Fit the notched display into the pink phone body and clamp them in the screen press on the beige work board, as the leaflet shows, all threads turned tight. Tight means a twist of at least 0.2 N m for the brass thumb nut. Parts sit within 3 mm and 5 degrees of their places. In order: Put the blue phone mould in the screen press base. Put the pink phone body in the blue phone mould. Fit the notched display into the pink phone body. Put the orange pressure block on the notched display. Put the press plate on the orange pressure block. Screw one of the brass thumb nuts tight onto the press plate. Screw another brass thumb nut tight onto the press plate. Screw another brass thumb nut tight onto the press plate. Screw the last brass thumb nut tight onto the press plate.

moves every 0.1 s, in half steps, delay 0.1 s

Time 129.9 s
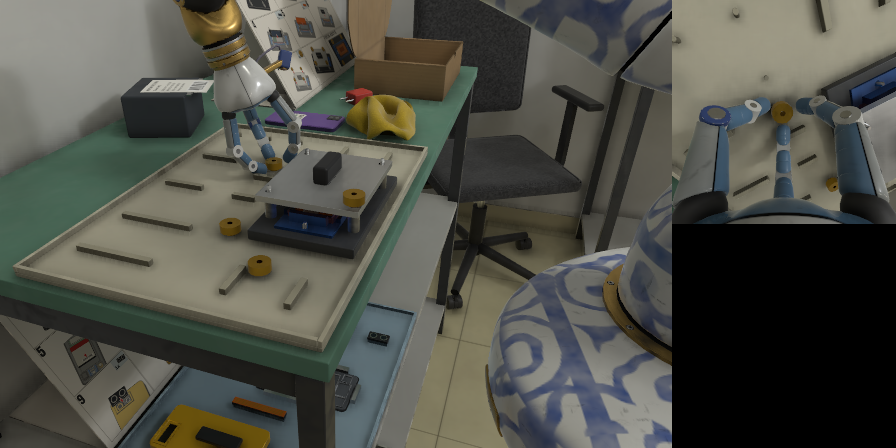C531 R479579436530595501530491405036t500473646i523513646m479512646e513496378

Rm497503501
R500498500
R500496500m497503502
R500494500m497503502
hold
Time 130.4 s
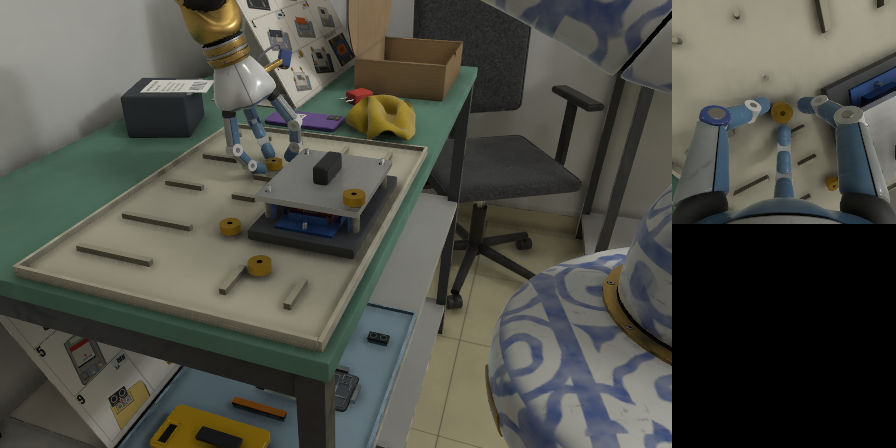C531 R479578436530595500530491405038t500473646i523513646m477514647e513495378

R502496499m498502501
hold
R499500498m499500500
Rm501499499
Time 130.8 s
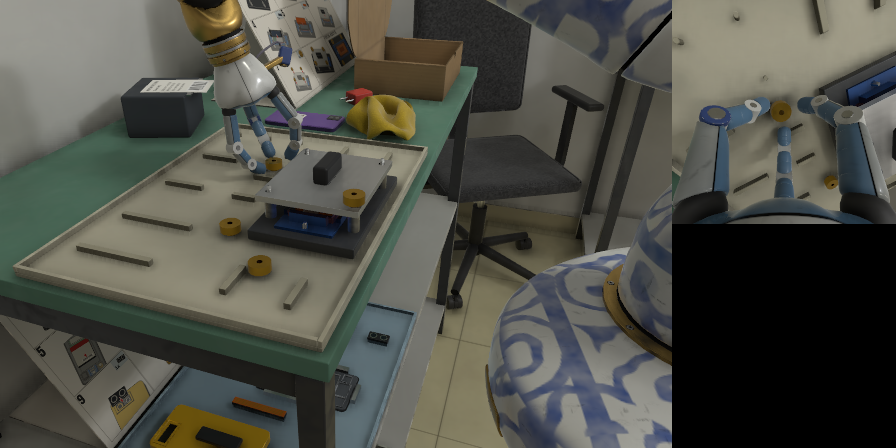C531 R479577436530595501530491405038t500473646i523513646m476514647e513495377

R500500500
R500492500
R500486500
R500478500
R500476500
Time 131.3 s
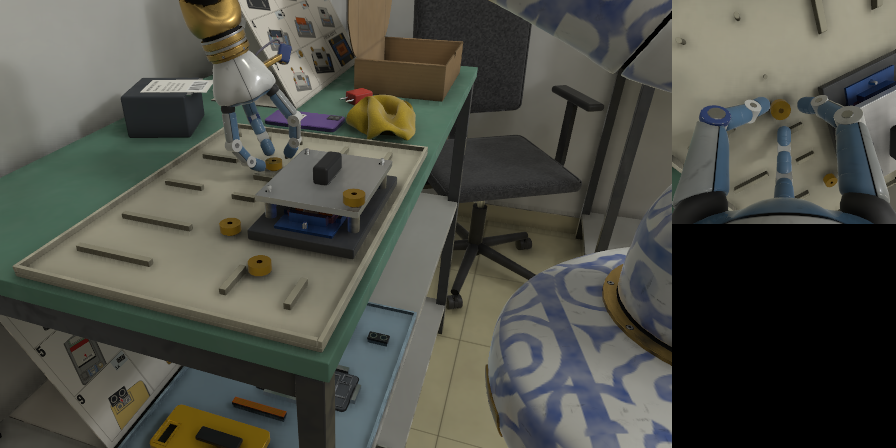C531 R479575435530595501530491405038t500473646i523513646m477514647e513494377

R500484500
hold
hold
hold
